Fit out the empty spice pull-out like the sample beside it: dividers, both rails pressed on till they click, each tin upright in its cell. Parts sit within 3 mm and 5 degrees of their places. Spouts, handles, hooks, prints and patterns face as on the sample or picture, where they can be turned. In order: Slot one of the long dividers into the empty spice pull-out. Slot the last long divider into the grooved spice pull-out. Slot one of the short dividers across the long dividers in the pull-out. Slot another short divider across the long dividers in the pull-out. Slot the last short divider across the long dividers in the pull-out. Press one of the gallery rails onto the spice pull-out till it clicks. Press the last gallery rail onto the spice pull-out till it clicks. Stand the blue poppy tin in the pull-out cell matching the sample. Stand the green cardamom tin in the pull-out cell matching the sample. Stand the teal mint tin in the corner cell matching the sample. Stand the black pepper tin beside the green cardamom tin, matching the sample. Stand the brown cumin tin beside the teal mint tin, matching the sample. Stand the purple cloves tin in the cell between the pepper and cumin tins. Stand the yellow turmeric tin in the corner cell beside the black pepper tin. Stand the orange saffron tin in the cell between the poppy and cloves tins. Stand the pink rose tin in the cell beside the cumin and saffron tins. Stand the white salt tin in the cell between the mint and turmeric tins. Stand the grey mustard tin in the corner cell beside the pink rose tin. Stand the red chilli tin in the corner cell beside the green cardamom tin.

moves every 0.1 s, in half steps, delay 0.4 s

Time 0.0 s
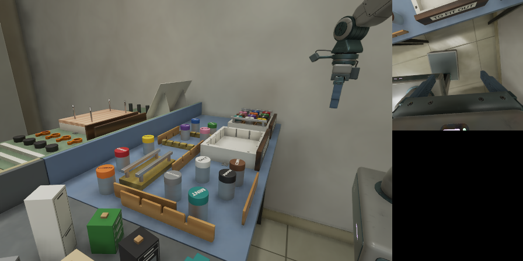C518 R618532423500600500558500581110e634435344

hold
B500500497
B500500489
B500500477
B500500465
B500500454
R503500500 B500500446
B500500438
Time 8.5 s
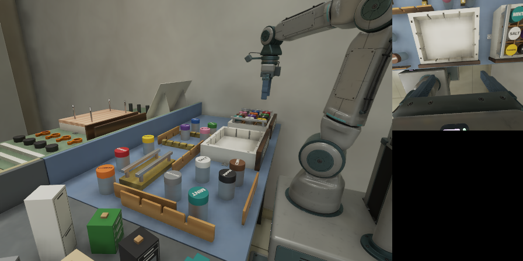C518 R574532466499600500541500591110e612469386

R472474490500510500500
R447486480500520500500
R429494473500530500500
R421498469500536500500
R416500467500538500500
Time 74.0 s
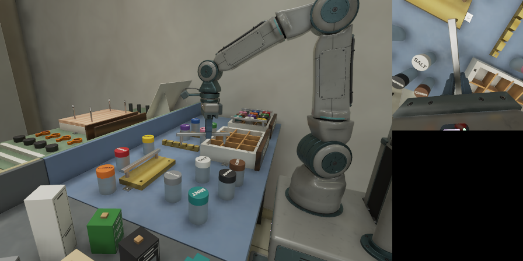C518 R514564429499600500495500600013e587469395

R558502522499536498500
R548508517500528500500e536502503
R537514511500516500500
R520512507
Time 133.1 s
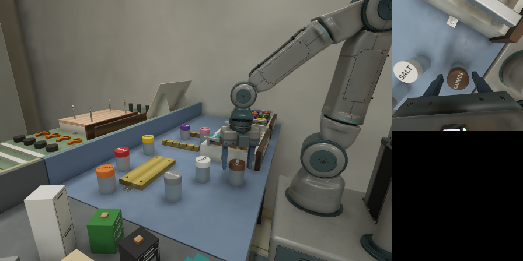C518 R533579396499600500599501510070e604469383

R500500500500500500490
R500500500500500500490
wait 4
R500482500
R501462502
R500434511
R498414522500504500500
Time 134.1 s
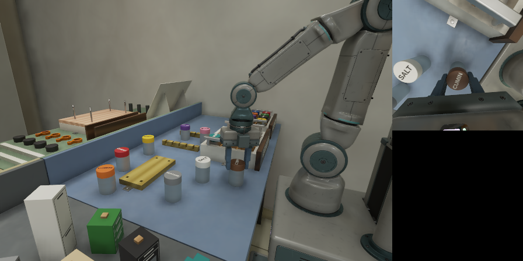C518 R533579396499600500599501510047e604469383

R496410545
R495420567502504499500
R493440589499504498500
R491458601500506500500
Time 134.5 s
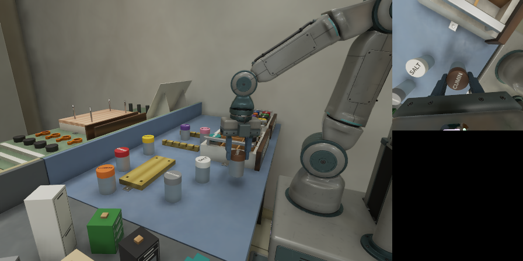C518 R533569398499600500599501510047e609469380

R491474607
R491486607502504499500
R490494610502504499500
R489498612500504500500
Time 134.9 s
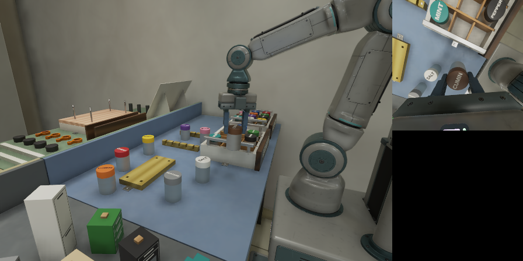C518 R532553414499600499600501507047e611470379

R491500611500504500500
R491502607500504500500
R491504601503504501500
R493506589503504501500
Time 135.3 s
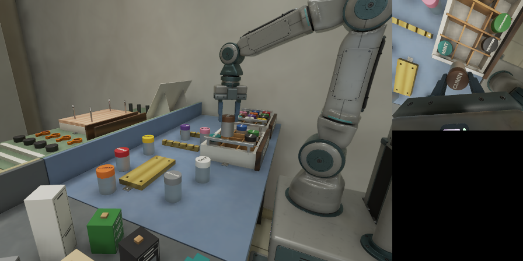C518 R530550437499600500600501504047e602468386

R495514558
R497520525
R499514507
hold
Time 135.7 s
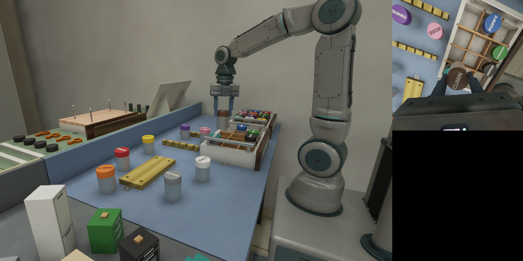C518 R528551460499600500600501501047e590468398

hold
hold
R501512497
R501530497
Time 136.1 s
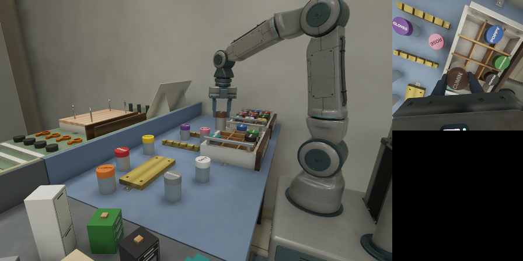C518 R528554466499600501600501500047e586469403

R499552498
R499570498
R499574498
R500564500
R500544500
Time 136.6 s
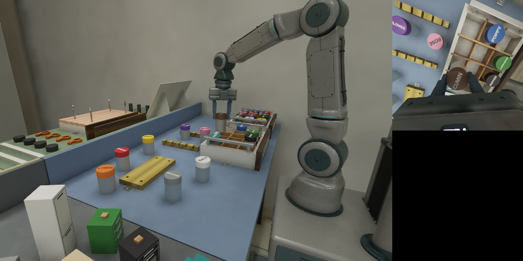C518 R528557465499600501600501500047e585469403

R500524500
R502510499498500501500
hold
hold
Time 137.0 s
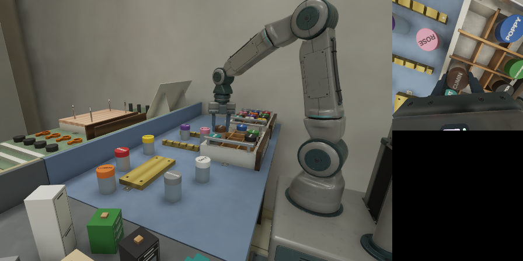C518 R528572465499600501600501500047e581471407

hold
R500498500500500500510
R500500500500500500506
R500500500
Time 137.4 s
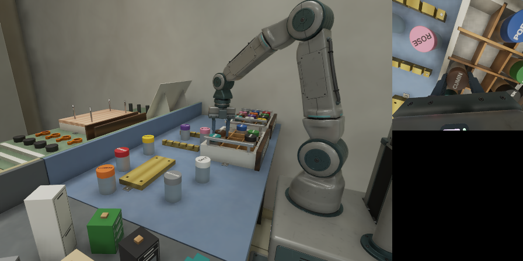C518 R528575465499600500600501500047e580471408

hold
hold
hold
R500482500
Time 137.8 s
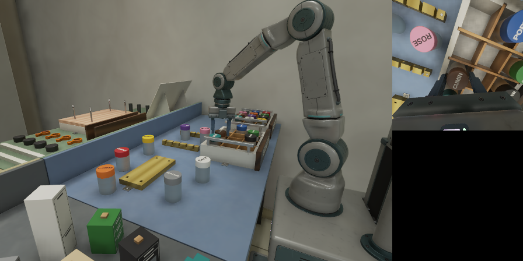C518 R528575465499600500600501500053e580471408

R500464500
R498446501
R492438507
R470450527
R446470548500500500506
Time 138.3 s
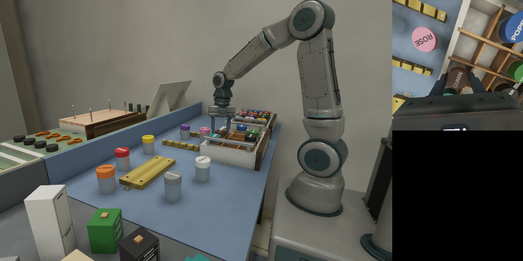C518 R528573465499600500600501500053e580471408

R425488565
R419496571500502500511
R416500575
R414502575
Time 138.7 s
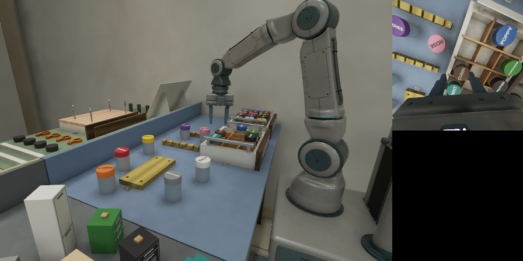C518 R524561469498600500600502500053e581470407

R416502575
R417504572
R430514562
R446524548
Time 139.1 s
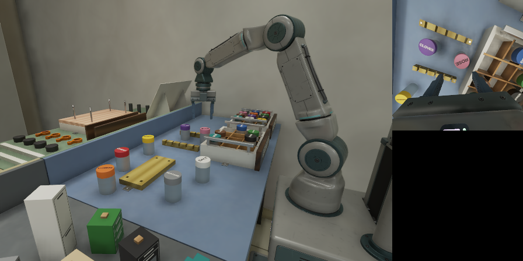C518 R506560484499600500600501499070e567477420

R470526527
R489524511
hold
R500504500
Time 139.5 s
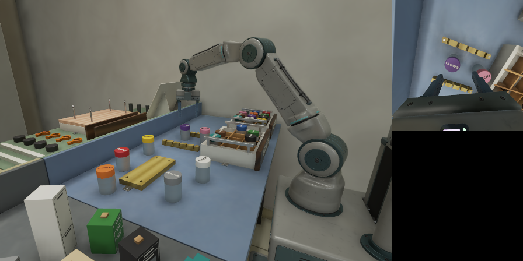C518 R490563498499600500600501499070e552491434

hold
hold
R501512497e504500505
R501526497499500498500
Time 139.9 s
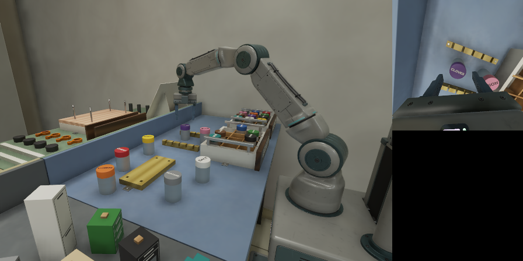C518 R487567501499600500600501499070e548495437

R502544499499502498500
R499554498
R499546498
R500530500
R500514500
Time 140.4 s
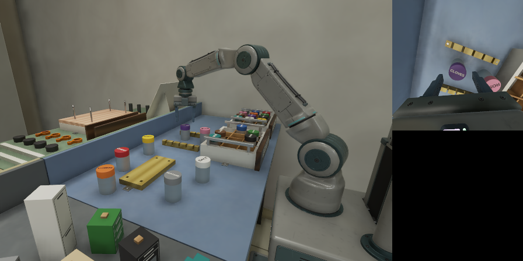C518 R487571500500600500600500499070e549496438

hold
hold
R500500500500500500460
R500500500500500500460
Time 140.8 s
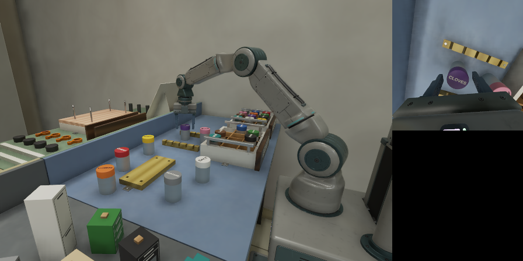C518 R487579500500600500600500499070e547497439

R500500500500500500460
R500500500500500500490
R500500500500500500490
R500500500500500500490
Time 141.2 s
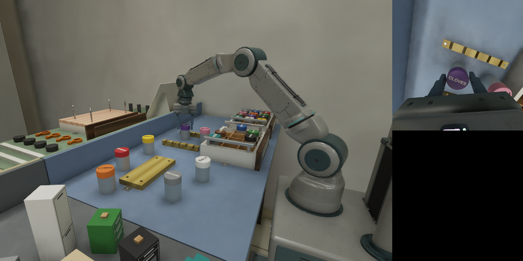C518 R487579500500600500600500498048e547497439

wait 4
R500482500
R502464499500498500500
R504448499500486500500
R507442495500472500500
R513438490500464500500
R520440485500462500500
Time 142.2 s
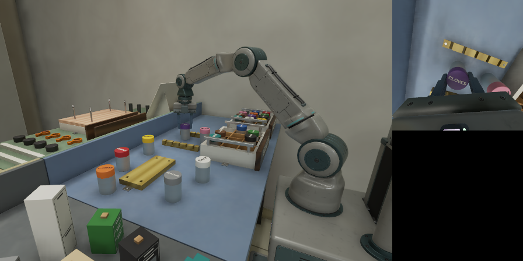C518 R487577500500600500600500499047e547497439

R527446481500462500500
R533454476500462500500
R539460469500462500500
R544466465500462500500
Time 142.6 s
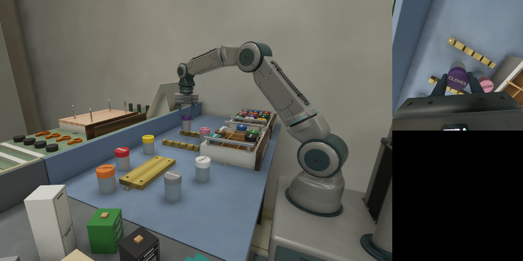C518 R489565499500600500598500520047e551494437

R546474464499462498500
R548480464499462498500
R550486463500462500500
R552488462500462500500
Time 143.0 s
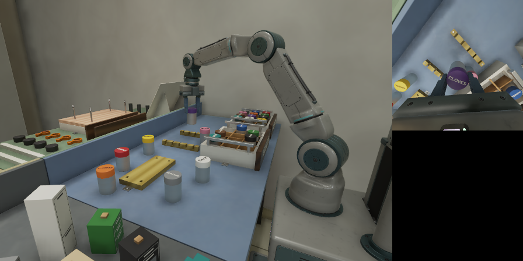C518 R497555493499600500589501546047e558486432

R551492460499464498500
R549496461499464498500
R552498462500462500500
R552500462500462500500
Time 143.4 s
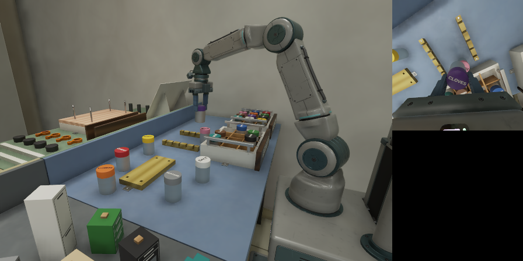C518 R508551485499600500572500570047e568479424

R551500460500462500500
R549500461500462500500
R552500462499462498500
R552500462499462498500
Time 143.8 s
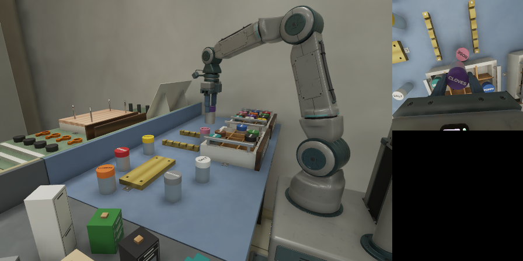C518 R519550477499600500550500587047e577473415

R552500462500462500500
R550500463500464500500
R548502464499466498500
R543506468499470498500
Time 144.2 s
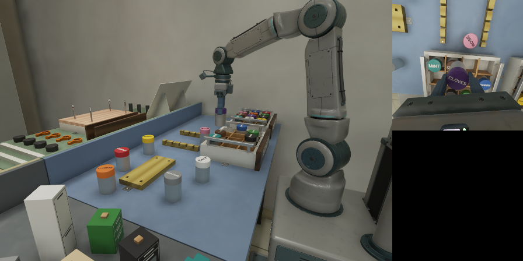C518 R529551468500600500523500597047e585470405

R530514477500482500500
R517520489
R507514495
R502504499
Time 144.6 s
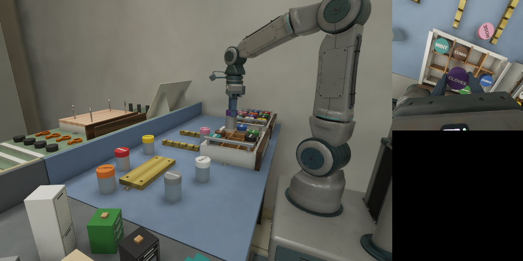C518 R540551461500600500497500600047e593468395

hold
hold
hold
R500514500
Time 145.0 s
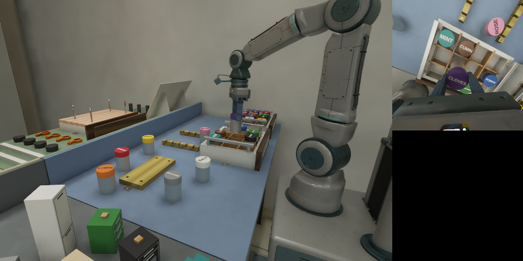C518 R543554458499600501492499600047e595468391

R500530500
R500552500
R500570500
R498574501
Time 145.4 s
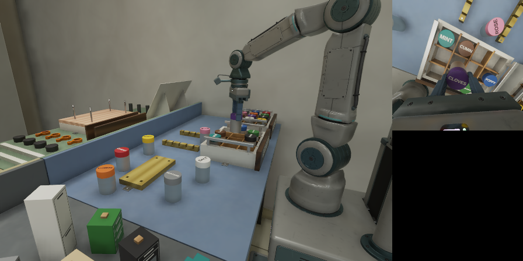C518 R543554458499600501492499600047e595468391

R500564500
R500544500500500500500
R500524500
R500510500
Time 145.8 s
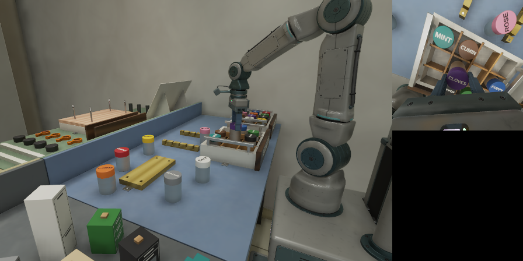C518 R543567458500600500492500600047e593468395

hold
hold
R500502500500500500510
R500502500500500500506
